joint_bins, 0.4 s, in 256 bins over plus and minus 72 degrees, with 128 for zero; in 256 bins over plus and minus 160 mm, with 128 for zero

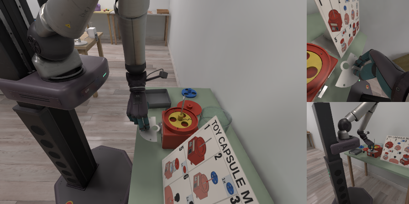R joints 16 56 42 136 81 -71 10, 347 4 861, 13 3 -99, 20 -98 0, 6, tips 14 36 124, 24 56 126, 6 57 125, -10 42 56, -22 42 51. Torso joints 744. Base. Camera 454 -388 1293, -15 77 -61, 98 22 3

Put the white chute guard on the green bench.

122 154 112 118 106 126 144 0 128 128 128 129 129 128 128 128 128 128 128 128 128 128 128 128 128 128 128
